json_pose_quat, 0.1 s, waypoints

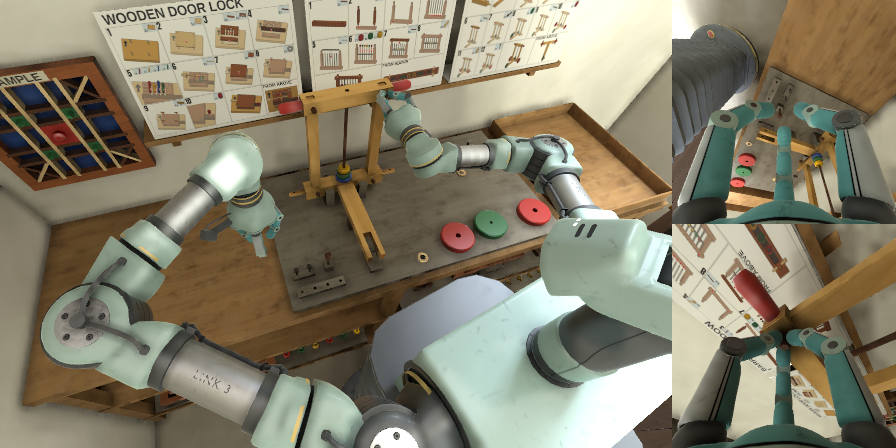R 691 -225 1226, 98 -18 0, 17 90 -41, 8, tips 0 -11 146, 11 6 146, -12 6 145. L 470 229 1165, 0 0 -100, 71 71 0, 28, tips 0 22 146, 19 -11 146, -19 -11 146. Base. Camera 69 275 1780, 49 -28 -83, -48 -88 2
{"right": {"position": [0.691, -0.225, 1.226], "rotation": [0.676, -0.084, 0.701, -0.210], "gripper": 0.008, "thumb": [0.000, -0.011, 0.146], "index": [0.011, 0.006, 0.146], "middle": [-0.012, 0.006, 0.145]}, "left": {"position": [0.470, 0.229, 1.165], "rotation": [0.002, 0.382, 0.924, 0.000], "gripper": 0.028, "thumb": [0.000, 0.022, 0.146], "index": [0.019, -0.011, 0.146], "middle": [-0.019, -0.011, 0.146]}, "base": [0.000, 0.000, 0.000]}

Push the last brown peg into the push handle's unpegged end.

{"right": {"position": [0.694, -0.226, 1.227], "rotation": [0.674, -0.081, 0.703, -0.210], "gripper": 0.000, "thumb": [0.000, -0.004, 0.142], "index": [0.002, 0.001, 0.141], "middle": [-0.003, 0.001, 0.140]}, "left": {"rotation": [0.003, 0.382, 0.924, 0.001], "gripper": 0.027, "index": [0.018, -0.010, 0.146]}, "base": [0.000, 0.000, -0.001]}
